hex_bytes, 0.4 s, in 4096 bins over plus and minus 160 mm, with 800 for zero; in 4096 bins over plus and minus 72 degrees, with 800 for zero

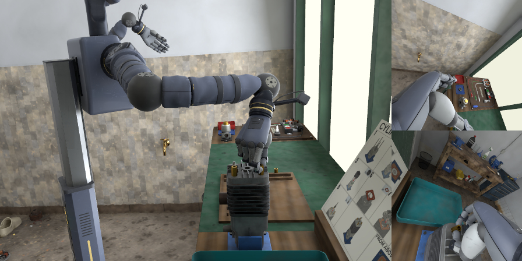R 140 332 812, 0 100 0, -46 0 -89, 4, tips 17 33 106, 18 60 109, 7 45 63, -10 43 56, -22 42 51. L -157 22 1869, 82 54 -17, 1 -32 -95, 96, tips 15 12 123, 21 -106 124, 4 -106 125, -13 -107 122, -28 -104 102. Base. Camera 576, -2 26 97, 100 7 0

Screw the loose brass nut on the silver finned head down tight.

8198128008077FE2B1E477FF7DF8007F78337F98007F98148008008007FE7F980C800800800800800800000800800800800800800800800800800800800800800800800800800
